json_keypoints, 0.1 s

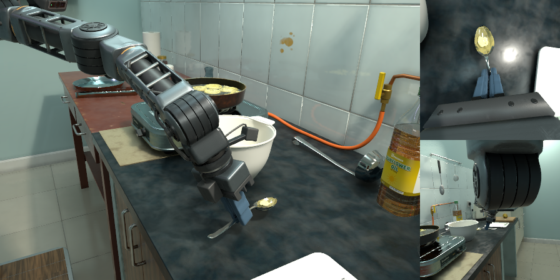R 675 -712 39, 42 -9 -90, 25 -95 21, 7. Camera 368 -1147 410, 44 81 -38, 88 -47 1
{"arm": {"points": [624.3, -701.5, 147.5, 671.1, -699.0, 36.2, 678.0, -724.6, 41.8]}}

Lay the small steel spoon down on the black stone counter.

{"arm": {"points": [624.2, -702.8, 129.0, 671.6, -701.8, 18.2, 677.7, -724.8, 23.3]}}
